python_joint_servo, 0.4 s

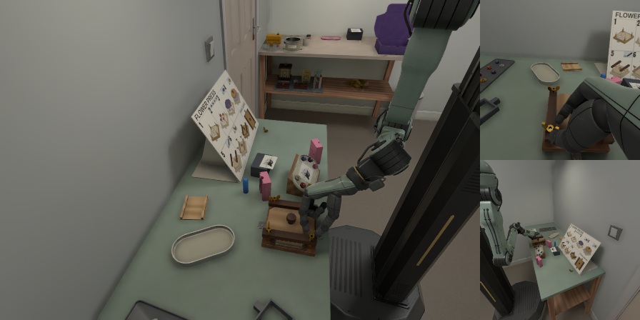R joints -78 -19 133 -35 -85 94, 271 328 81, 8 50 -86, 98 -21 -3, 4, tips 19 39 149, 21 73 150, 8 53 89, -13 49 79. Torso joints 652. Base. Camera 299 803 677, 27 -73 -62, -95 -31 -4
arm.servo_j([-1.354, -0.339, 2.324, -0.618, -1.480, 1.646])
arm.gripper.move(0.004)
arm.move_thumb(0.019, 0.039, 0.149)
arm.move_index(0.021, 0.073, 0.150)
arm.move_middle(0.008, 0.053, 0.089)
arm.move_ring(-0.013, 0.049, 0.079)
torso.move(0.652)
base.move(0.000, 0.000, 0.000)

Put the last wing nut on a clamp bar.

arm.servo_j([-1.356, -0.310, 2.392, -0.616, -1.561, 1.591])
arm.move_thumb(0.019, 0.040, 0.149)
arm.move_index(0.021, 0.074, 0.150)
arm.move_ring(-0.013, 0.049, 0.080)
